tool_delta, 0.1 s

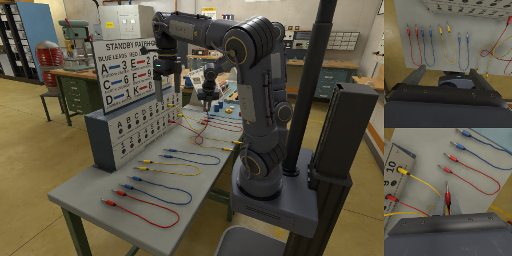R 84 404 1105, -3 96 27, 99 0 12, 13. L -81 211 732, 0 100 0, 44 0 90, 110. Base. Camera 544, 0 43 90, 100 -1 0

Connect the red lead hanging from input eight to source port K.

R516479491509500471487 L500500500 B500500500
